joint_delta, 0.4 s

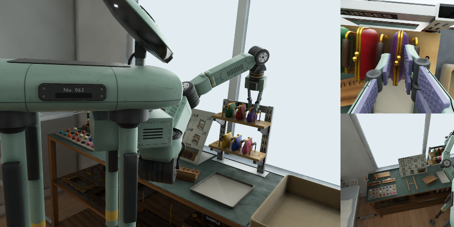R joints -59 116 70 61 89 108 -41, 782 283 1134, 22 22 -95, 60 -80 -5, 19. Torso joints 597. Base. Camera -20 -711 1354, 35 91 -23, 94 -35 6

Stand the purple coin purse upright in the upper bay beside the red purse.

R510516498474497512513500 B500500500
